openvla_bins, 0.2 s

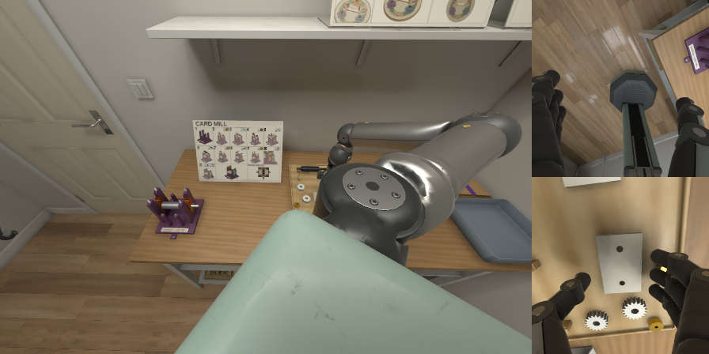R 270 75 812, 0 67 74, -11 73 -67, 68, tips 0 -44 145, 23 42 147, 0 42 147, -23 42 147. L -551 155 302, 0 67 74, 59 -60 54, 126, tips 0 76 145, 23 -74 147, 0 -74 147, -23 -74 147. Base. Head -54 48. Camera 701, 0 -67 -75

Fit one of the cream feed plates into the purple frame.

128 134 135 128 128 128 138 128 128 128 128 128 128 128 128 128 128 128 128 128 128 128 128 128 128 255 128 128 128 128 128 128 128 128 128 128 128 128 128 128 128 128 128
